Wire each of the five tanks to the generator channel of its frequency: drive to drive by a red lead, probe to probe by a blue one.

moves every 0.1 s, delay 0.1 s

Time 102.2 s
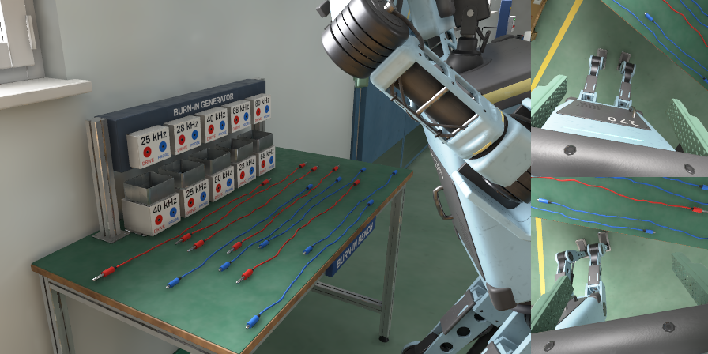C520 R565552583499600500513500599110e627513626 L551537501499600500513500599110e537510431

hold
R501496500 L501496500e493508506
R502488500500500501500e498495504 L503487500500500501500e486514516
R501480500e498488505 L503480500e489508517
R500480500500500501500e499481503 L501480500e499495508
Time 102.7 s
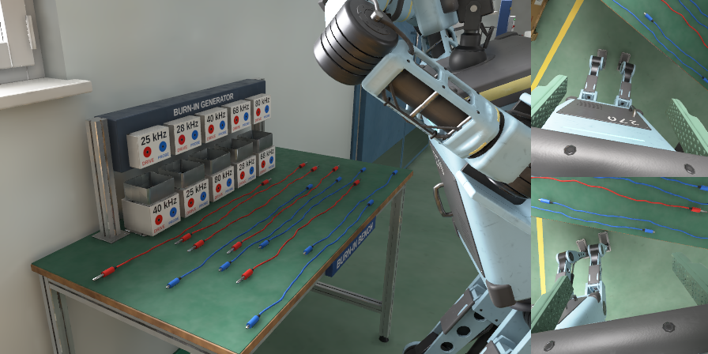C520 R565547583498600500513500599110e627511627 L552532501498600501513500599110e534513436

R499486500500500500500e499482500 L498487500e503490501
R498495500500500499500e497491500 L496496500500500499500
R498502500500500498500e495499501 L496503500
hold
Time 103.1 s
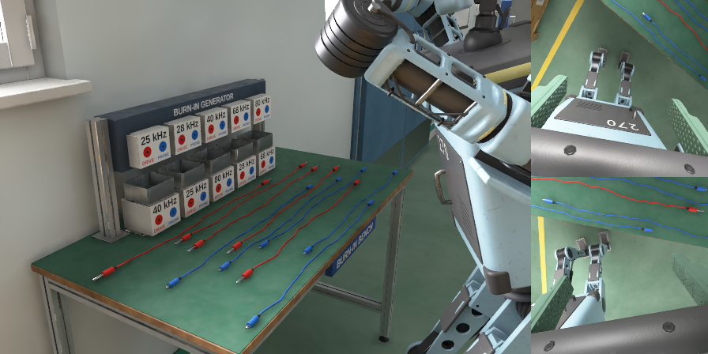C520 R565544583499600500513500599110e627506628 L551529501499600500513500599110e535511436

hold
hold
hold
R500500500 B504498494
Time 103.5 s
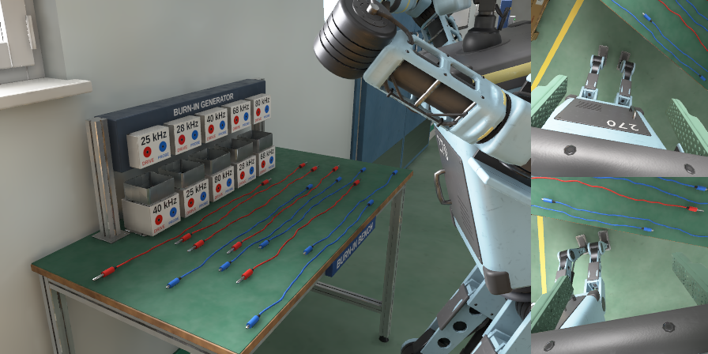C520 R565544583499600500513500599110e626506628 L551529501499600500513500599110e534511436

B512494480
B522488464
B530482450
B536478439
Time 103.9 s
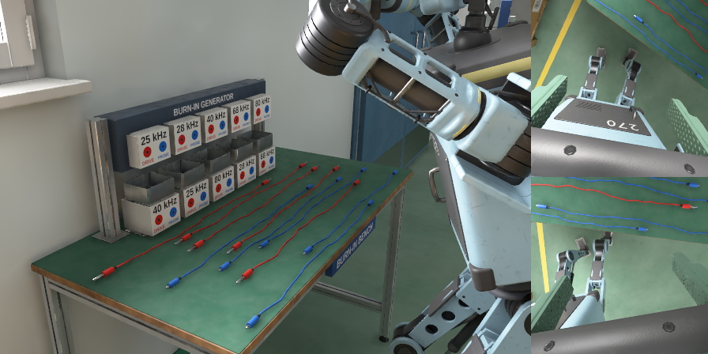C520 R566543591499600500520500598110e629506631 L547529510499600501520499598110e527511444

B540476432
B541476430
B539477433
B535479440
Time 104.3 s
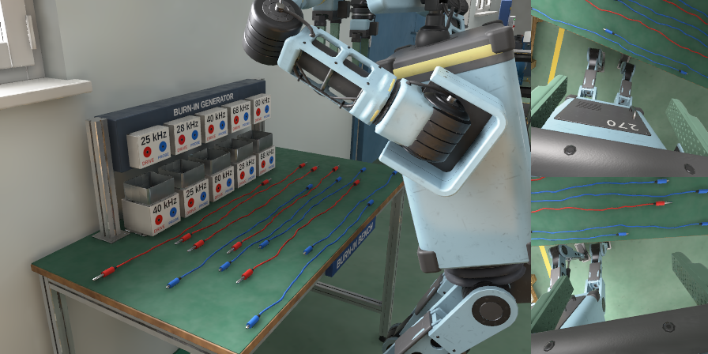C520 R572544615499600500540500592110e641506640 L536529540499600501540500592110e505511477

B529482450
B522487463
B512493479
hold
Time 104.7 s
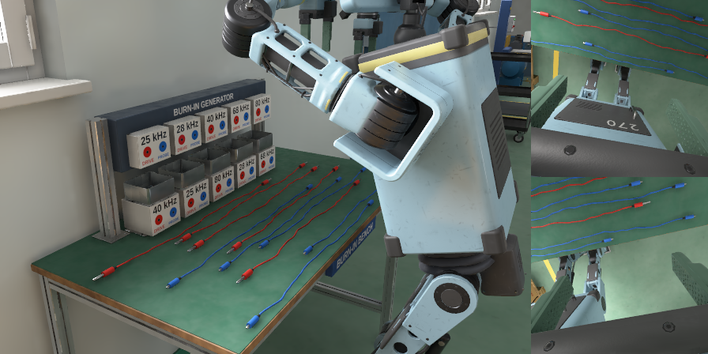C520 R578544631499600500552500585110e652506646 L533529561499600500552500586110e492511506

hold
hold
hold
hold
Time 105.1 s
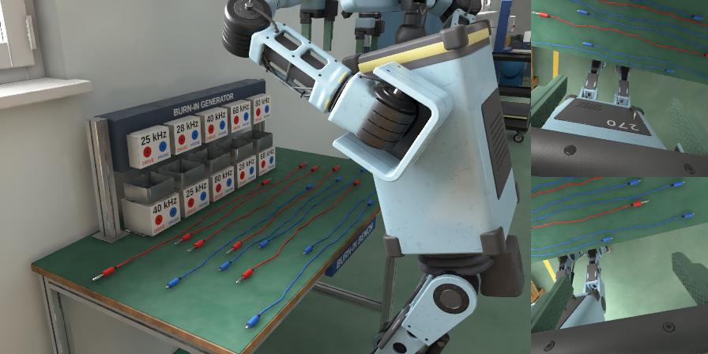C520 R579544629499600500552500585110e653506646 L533529560499600501552500585110e491511508

hold
hold
hold
hold
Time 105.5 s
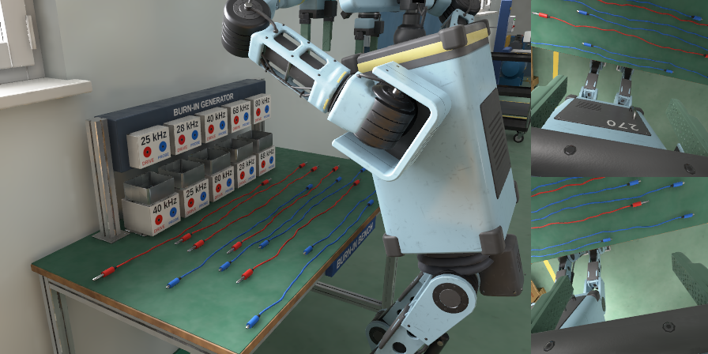C520 R579544630499600500552500585110e653506646 L533529561499600501552500585110e491511508

R500501501
R501501503500501500500
R502502504500503501500
R503502505500504501500e507504500
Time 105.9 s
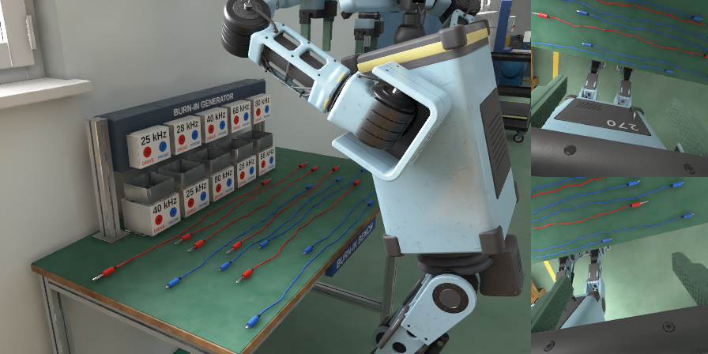C520 R579544631499600500554500584110e653507646 L533529561499600501552500585110e491511508

R504503507500504501500e508504499
R505504509500505502500e510507499
R506506510499507502500e511510500
R506507510499507502500e511511501
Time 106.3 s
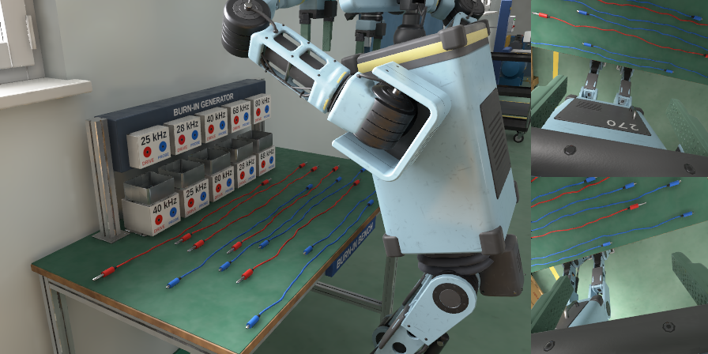C520 R581546634497600500559502580110e656509646 L533529561499600501552500585110e491511508

R506508511499507502500e511511501
R507509512499508503500e512514501
R507510512499509503500e512516502
R506512512498509503500e511518502
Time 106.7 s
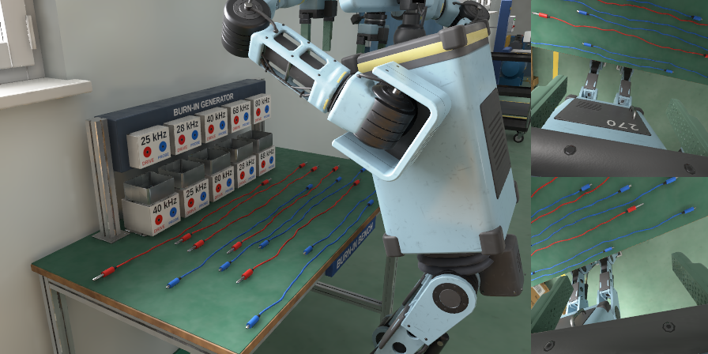C520 R584549639493600499568506573110e661515647 L533529561499600501552500585110e491511508

R505514511498508503500e510519503
R504516511498508503500e510521503
R502516510498508503500e507521504
R501519508497508502500e505523505
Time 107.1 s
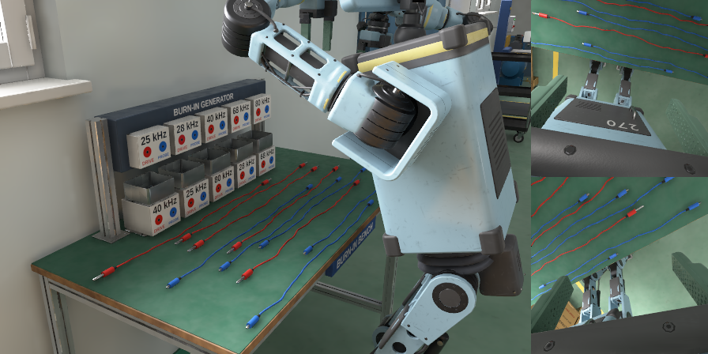C520 R586556644488599497577512563110e666523648 L533529561499600501552500585110e491511508

R499518506497507502500e502523506
R496519505497506503500e501524506
R494520503497505503500e498525507
R492521501497505502500e495524508
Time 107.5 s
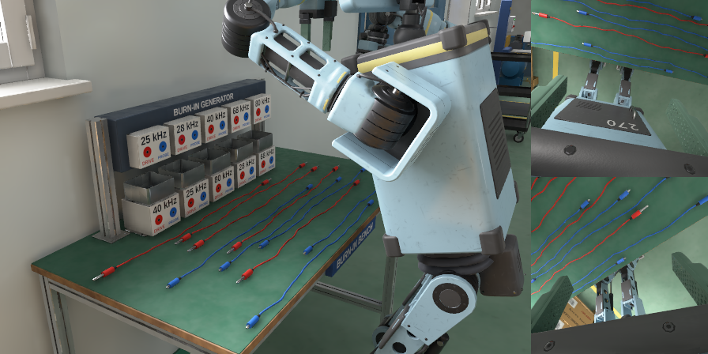C520 R585564647483598493582518554110e667533650 L533529561499600501552500585110e491511508

R489520499498504501500e493522509
R486520498498503501500e488523511
R484519496e486521510
R482517494499501501500
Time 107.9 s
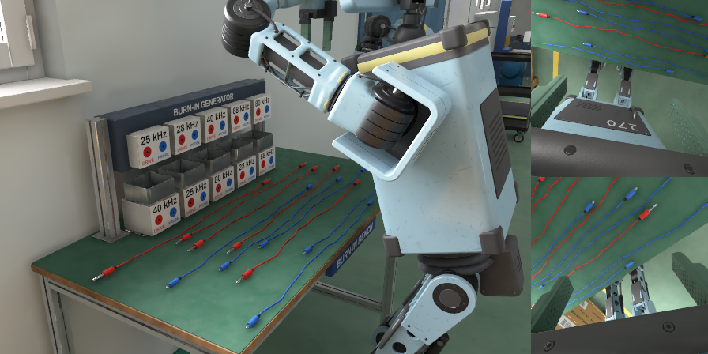C520 R580573646481598490584521549110e664544654 L533529561499600501552500585110e491511508

R481517492500500501500e482515510 Le499500500
R480515490e480511511
R479513490502499501500e479507509
R478512488503498500500e475508511
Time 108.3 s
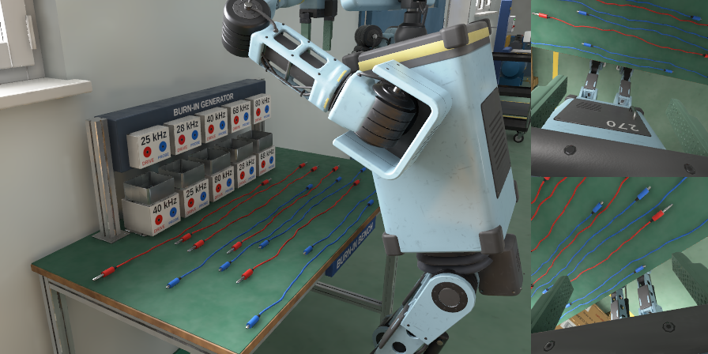C520 R572580643480598490584522549110e656550658 L533529561499600501552500585110e491511508

R479507488504498500500e474501509
R482510488504498499500e476500508
R482508490505498500500e478498507
R483507491506498499500e478495507
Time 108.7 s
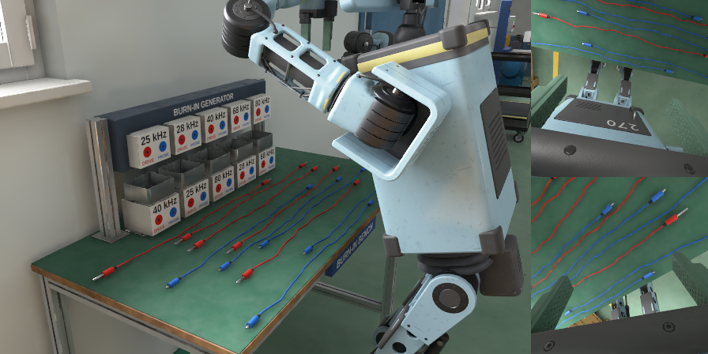C520 R563584638481598496583518553110e645552662 L533529561499600501552500585110e491511508

R485505492507498499500e477491505
R487504492507498499500e479489504
R488504493507498499500e480488503
R489503496508498500500e483487502
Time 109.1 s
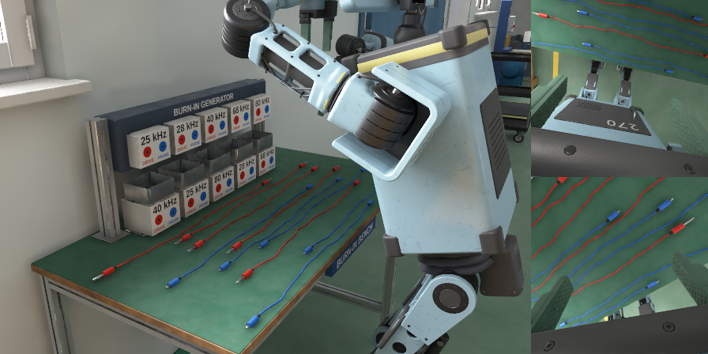C520 R557587634483598505582512557110e635548665 L533529561499600501552500585110e491511508

R491502497508498500500e485486501
R493502498507499499500e484487500
R493500499507499499500e486486500
R494500500507499500500e488487499
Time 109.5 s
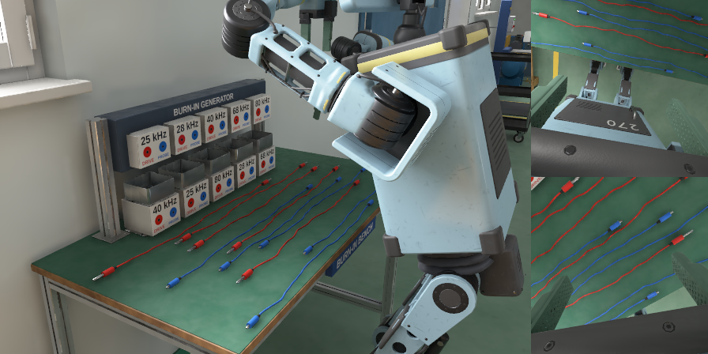C520 R553588633483597516580504559110e628543665 L533529561499600501552500585110e491511508

R495500501507500500500e490487499
R497500502507500500500e491487498
R497499502506500500500
R498500502505499500500e494491498
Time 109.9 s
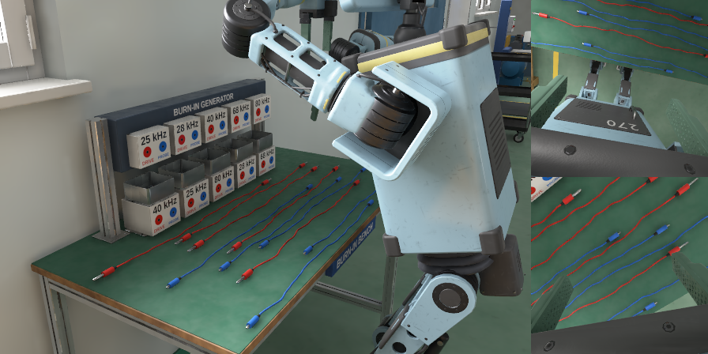C520 R551587633483595527580497560110e622536664 L533529561499600501552500585110e491511508

R498499502504500500500
R499499502503500500500e495491497
R499500501502500500500e497492498
R500499501501500500500
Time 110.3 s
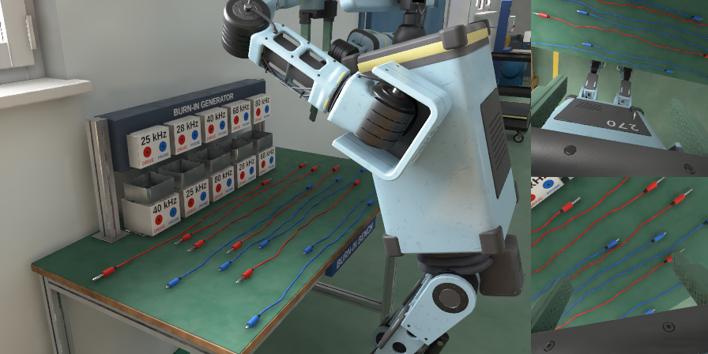C520 R550587634483594531580494560110e620533664 L533529561499600501552500585110e491511508

hold
hold
hold
R499503502501501500460 L496505499500498501460e498498494
R499505506501503500460 L492510499499496501460e497495488
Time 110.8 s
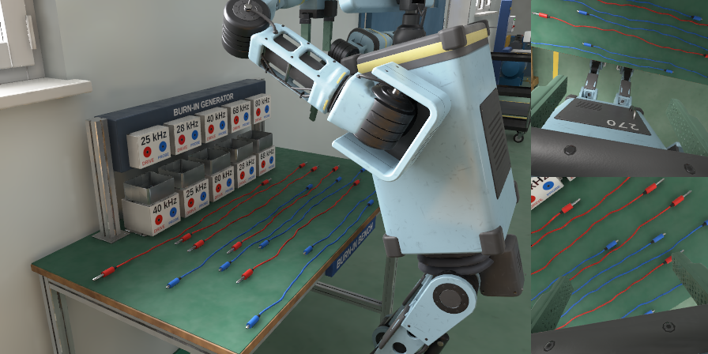C520 R550587634483593532580494560110e620532663 L533529561499600501552500585110e491511508

R498508510501506500460 L486516497499492502460e496492481
R498512515501508500460 L480524496499489504460e496490476
R498514518501510501461 L475530495499486505460e498487474
R498516521502512501500 L472534494498484506473e499486472
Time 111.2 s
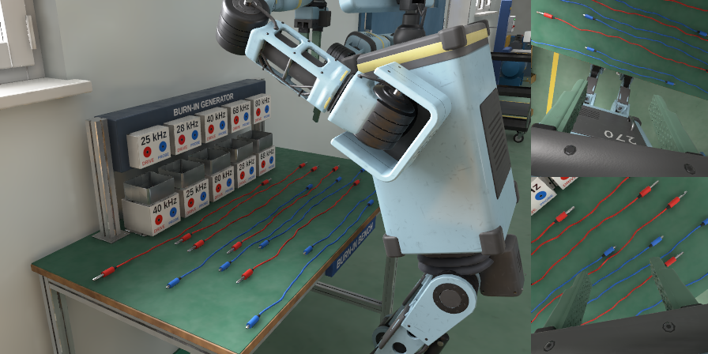C520 R549591639486593535585493552051e620535664 L526538559495600499540503592054e489507498

R497517522502512501500 L471535494498483506500e497494479
R497519522502512501500 L470536494498483506500
R496517522502512501500 L470536494499483506500
R496517522502512501500 L471535494499483506500
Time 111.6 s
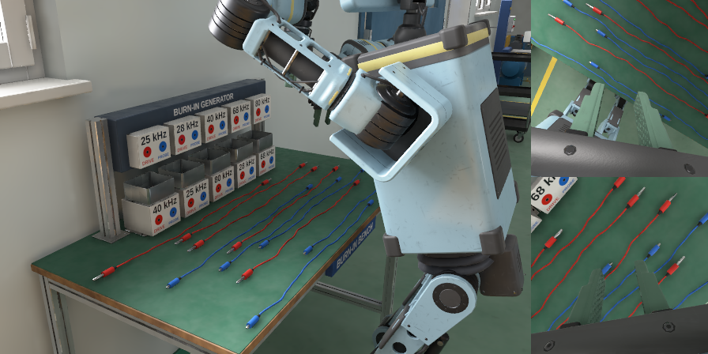C520 R548598648491592539593493537034e619537664 L515551557488599494518508598034e488506492

R497517521502512501500 L471535494498483506500
R498517521502512501500 L471536493498483506500
R497517522502512501500 L471535494498483506500e493511496
R497517522502512501500 L471535494498483506500e494510498
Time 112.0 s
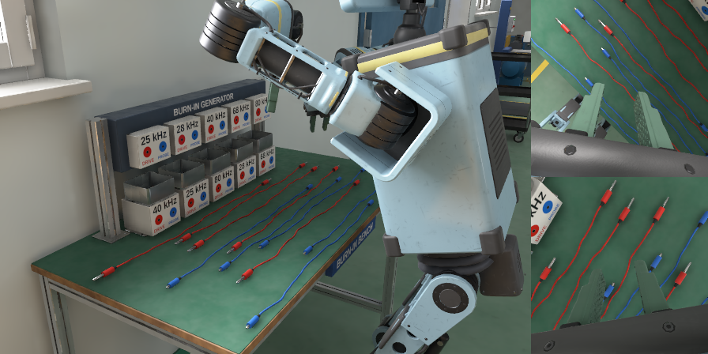C520 R547606657498591542598494519034e617540665 L502567554482598488491511599034e484513490

R497517522502512501500 L471535494499484506500
R497517521502512501500 L472536493499484506500
R497518521502511501500 L471536493498483506500
R497517521502511501500 L471537495498483506500
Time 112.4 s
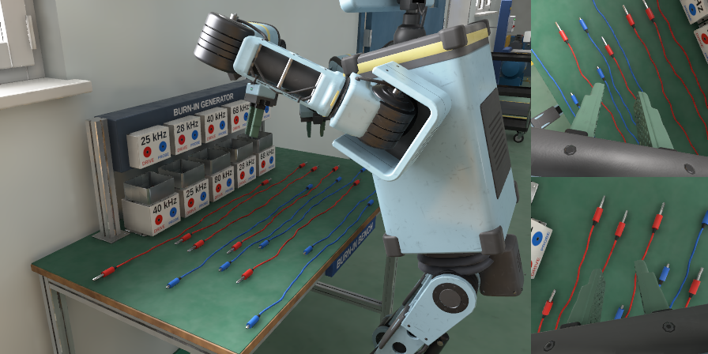C520 R546613667505589545600494501034e614544665 L490582551478595480466511593034e481519490

R497517522501512501500 L471538496498484506500
R496517521501512501500 L470539496499484506500
R494516521502511501500 L469540497499484506500
R494516521502511501500 L469541498499485505500
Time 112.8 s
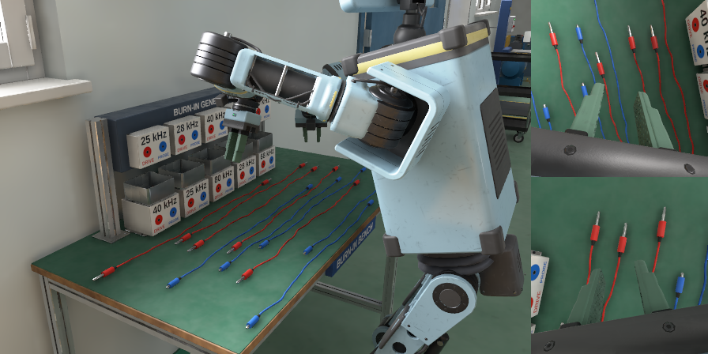C520 R544622677512588545598496481034e608548664 L475601549476592470440510579034e478530493

R495517521502511501500 L469541498498485505500
R495517521502511501500 L469541498498485506500
R495517521502511500500 L469541499499484506500
R494516520502511501500 L470541499499485506500
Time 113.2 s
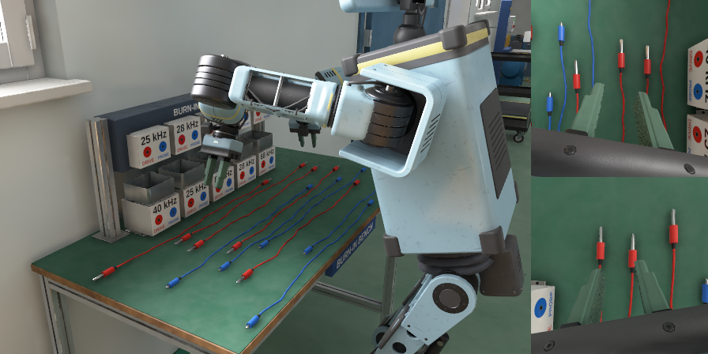C520 R542629687519587545594498465034e601553663 L461619548477590462422507563034e477542499

R493518518501510501500 L472540499499486505500
R493520517501509501500 L476538501499488505500
R492520513501507501500 L481532503499490504500
R492519509501505501500 L486526504500493503500
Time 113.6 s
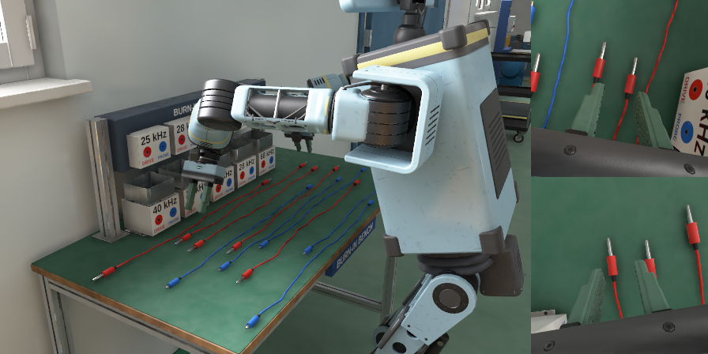C520 R539637694525587543587499451034e594558660 L450636548479587455411502545034e480556507

R494514506 L491517503500496502500
R496509503501501500500 L495510502
R498504501 L498504502
hold
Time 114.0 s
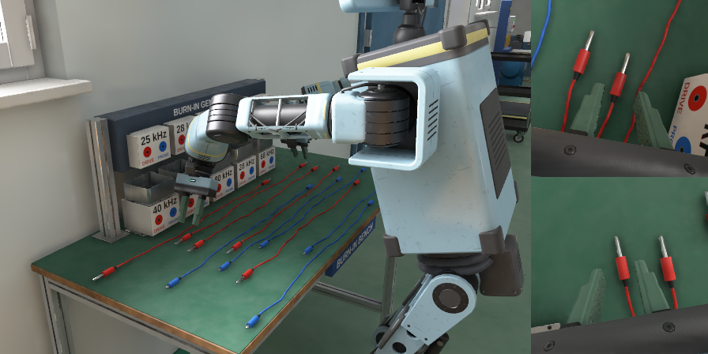C520 R536642696526586543585500448034e590562658 L446642549480586454408500540034e482561511

hold
hold
R501504501500500500489 L499504497500502500489
R502508502 L498508494500505500500
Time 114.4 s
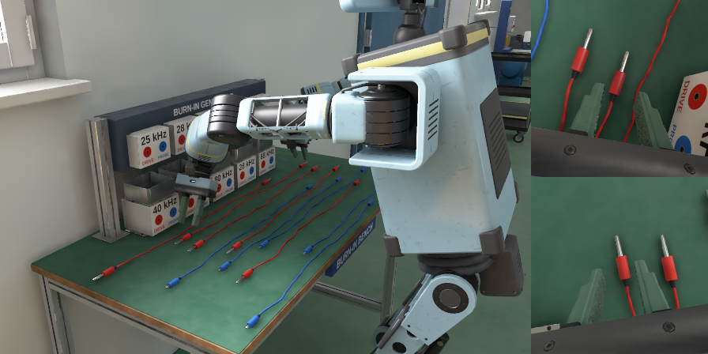C520 R536643697526586543585500448026e590562658 L446643548479586454409500541032e482561510

R502512502 L497512491500508500500
R502513502e496504498 L496513491500509500500
R502514501 L498515494500506500500
R501513501500501500500 L499514497500503500500
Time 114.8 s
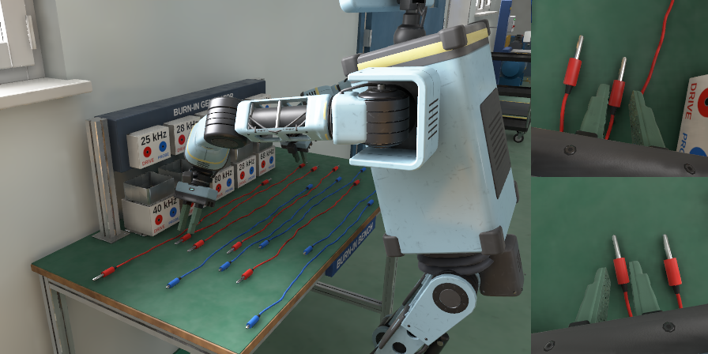C520 R537649697526586543585500448023e588564657 L445649545474586457414500551023e481562507

R500511500 L500511500
R500508500 L500507500
hold
hold
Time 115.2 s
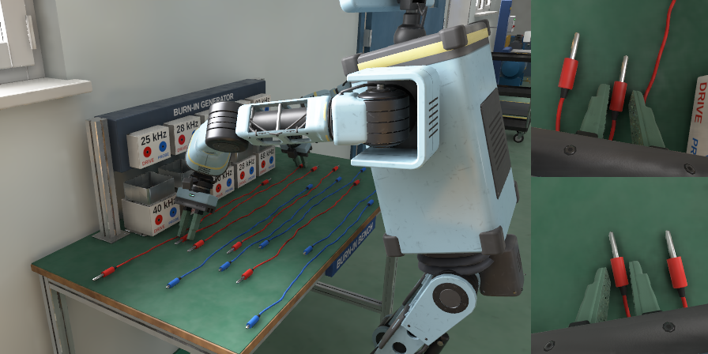C520 R538652697527586543585500447023e587566656 L445651545474586457414500552023e481564507

hold
R499502501
R499503501
hold
hold
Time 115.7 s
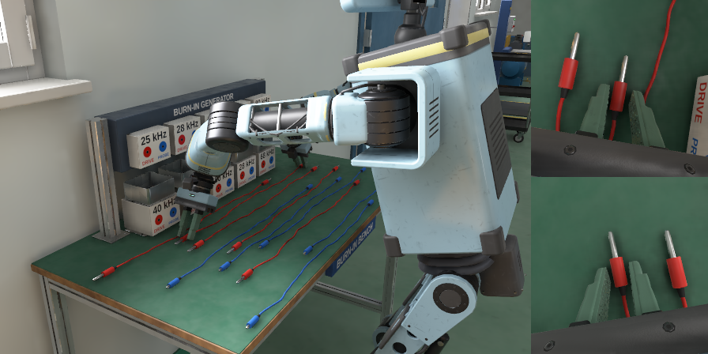C520 R538652697527586543585500447023e587567656 L445651545474586457414500552023e481564507

R500503501500500500477 L500503500500500499477
hold
hold
hold
hold
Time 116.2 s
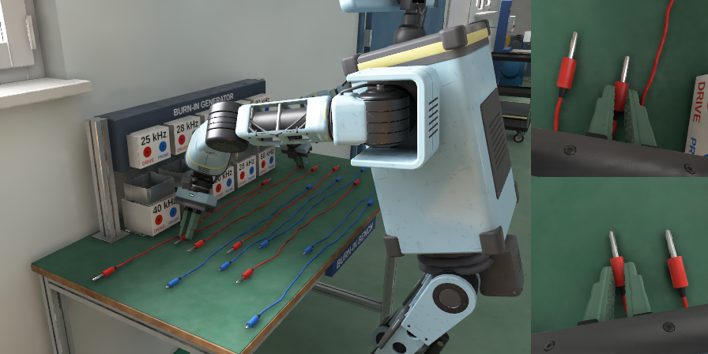C520 R537652697527586543585500447012e587566656 L444651545474586457414500552012e481564507

R500502501
L501502499
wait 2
R502499499500499500500 L503499499500500500500
R504494497500498500500 L505495498500501500500
R506485494500497500500 L508487497501503500500
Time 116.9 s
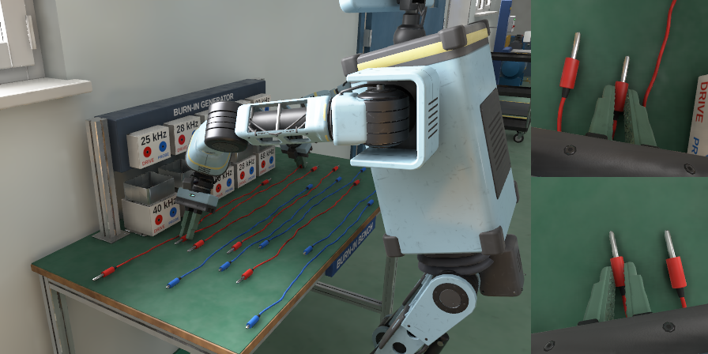C520 R538651697526586544586500448012e589565657 L445650545473586457415500552012e480563506

R508478491499495500500 L511480497501505500500
R509475488499493500500 L514478499501507500500
R507474487500491500500 L516478503501509500500
R502475487500488499500 L516481509502512500500
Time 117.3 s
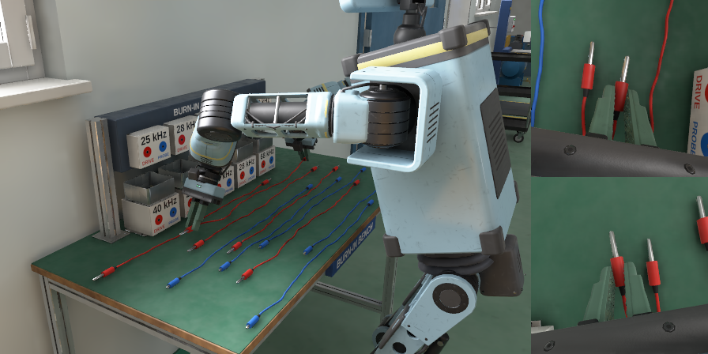C520 R541641692521586546591500458012e598558661 L451641545469587462421498561012e477554501

R498477487500485499500 L515485514503515500500
R494479487500483500500 L514488520503517500500
R492480488500481500500 L514490524503518500500
R491481487499481500500 L514491526503519500500e503489507
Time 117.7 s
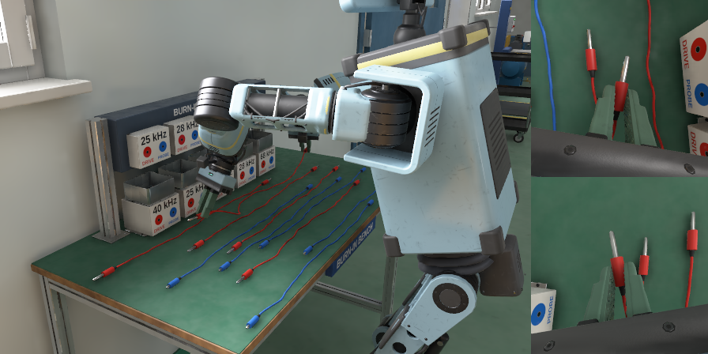C520 R540632687511586549598500478012e603553663 L457636551461588473436495576012e477550500

R491481487499481500500 L515491525503519500500
R491481486500481500500 L515490525504519501500
R491481486500481500500 L515490525504519501500
R491480486500481499500 L515490525503519500500
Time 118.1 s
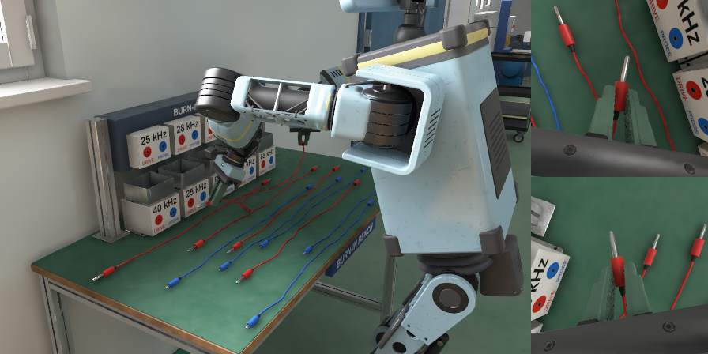C520 R535623681495586550599500510012e609548664 L464631564454589492463490592012e478545503

R491480486499481499500 L515491525503519500500
R490480486499481500500e508487500 L515493525504519500500
R490480486500481500500e508488500 L516495525504519500500
R489479486500481500500 L517499526504519501500
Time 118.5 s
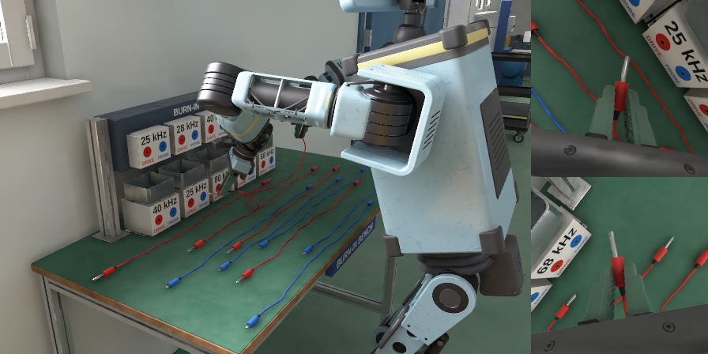C520 R532615675483587547594499535012e612544665 L469628573454588507487486598012e479543505

R488478487499481500500 L518506526503519501500
R487476487499481500500 L519511527503519500500
R486476487500481500500 L520516527504519500500
R485476487500481500500 L520517527504519500500e505511513
